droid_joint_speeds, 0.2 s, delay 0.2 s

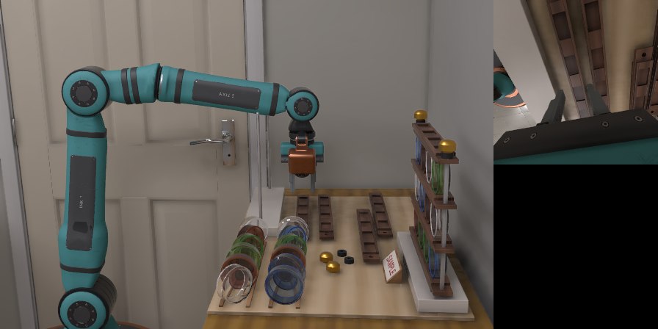R joints -19 1 99 0 80 95, 632 193 95, 0 0 -100, 97 24 0, 42. Camera 1047 -1423 560, -32 92 -23, 95 33 -3

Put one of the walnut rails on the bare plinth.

[0.00, 0.04, 0.19, 0.00, -0.23, 0.00, 0.62]
